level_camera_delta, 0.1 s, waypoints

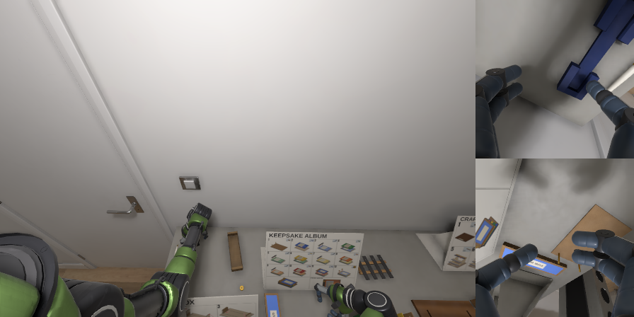R 343 935 145, -24 97 -8, 57 7 -82, 36, tips 0 -27 130, 12 26 130, -12 26 131. L -221 971 433, 3 100 6, -90 5 -44, 77, tips 0 47 145, 12 -47 147, -12 -47 147. Base. Camera 1043, 0 67 74, 100 0 0

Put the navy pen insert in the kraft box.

R501500499500499499501t500500500i500500500m500500500 L456504514497540505499t500500500i500500500m500500500 B500500500
